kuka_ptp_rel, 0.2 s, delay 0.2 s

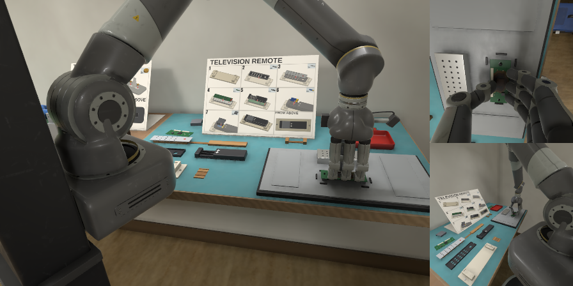R joints 2 44 -40 103 -124 -54 -75, 530 -292 50, 5 2 -100, -91 -42 -5, 17, tips 0 -22 176, 30 19 179, 0 19 179, -30 19 178. Torso joints 730. Base. Camera -167 -505 463, 66 62 -42, 66 -75 -8

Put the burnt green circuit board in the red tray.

PTP_REL {A1 -0.12, A2 -0.42, A3 -0.27, A4 0.05, A5 -0.22, A6 -0.39, A7 0.27}
GRIP(2.7)
